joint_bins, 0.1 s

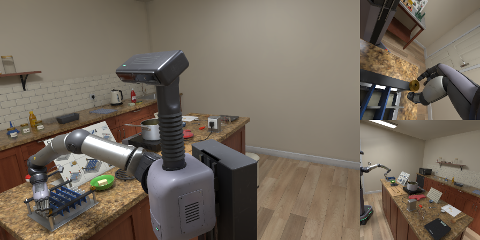R joints 121 34 -33 55 -143 92 34, 438 -438 93, 0 1 -100, 1 100 0, 22, tips 13 15 104, 12 63 105, 6 37 62, -8 34 55. Torso joints 825. Base. Camera 288 589 657, -40 -88 -26, -90 43 -8

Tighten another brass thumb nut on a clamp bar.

128 128 128 129 128 128 128 55 128 132 128 128 125 128 128 128 128 128 128 128 128 128 128 128
